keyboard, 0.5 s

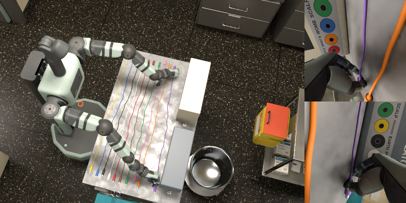R 67 2014 292, 18 71 -68, 97 -2 23, 7, tips 13 25 105, 13 53 105, 5 36 61, -9 34 55. L 202 2015 1059, 10 71 70, -99 -1 15, 8, tips 13 -24 104, 13 -54 106, 5 -37 63, -9 -34 56. Base. Camera 2026, 2 92 38, 100 -2 0

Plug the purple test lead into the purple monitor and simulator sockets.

R> a7 w3 e10 j1 middle 0 1 1 L> x1 index 0 -1 0
